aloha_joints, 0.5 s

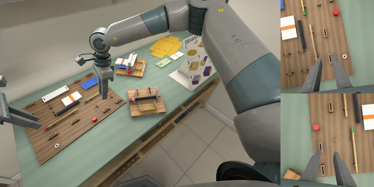R joints 103 13 -109 95 -70 63 149, 562 61 109, -9 20 -98, 96 28 -3, 33. L joints 99 75 -98 132 -86 73 -6, 457 319 132, 11 -25 -96, -89 -46 1, 28. Torso joints 655. Base. Camera 130 -16 577, 63 -16 -76, -24 -97 0
[1.732, 1.306, -1.717, 2.302, -1.494, 1.278, -0.109, 0.22, 1.796, 0.222, -1.905, 1.662, -1.226, 1.097, 2.607, 0.26, 0.655, 0.000, 0.000, 0.000]

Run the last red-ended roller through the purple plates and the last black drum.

[1.722, 1.364, -1.718, 2.296, -1.521, 1.340, -0.116, 0.22, 1.644, -0.067, -1.814, 1.269, -1.177, 1.117, 2.339, 0.26, 0.655, 0.000, 0.000, 0.000]
